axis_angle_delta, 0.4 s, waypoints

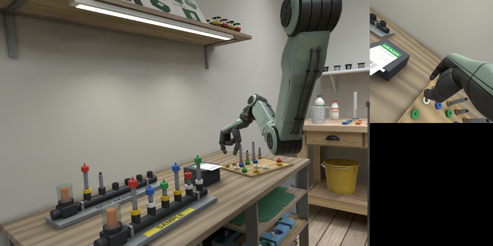R 424 -477 108, 6 7 -100, 96 -27 4, 18, tips 19 30 149, 20 83 150, 8 52 89, -13 49 79. Base. Camera 102 762 378, 40 -91 -10, -92 -40 -6

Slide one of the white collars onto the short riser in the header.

position: -2.3 -3.1 -4.7; rotation: 0.63 -0.20 -0.75 0.2; gripper: 1.7; thumb: 0.0 0.0 0.0; index: 0.0 -0.1 0.0; middle: 0.0 0.0 0.0; ring: 0.0 0.0 0.0
base: 0.0 0.0 0.0
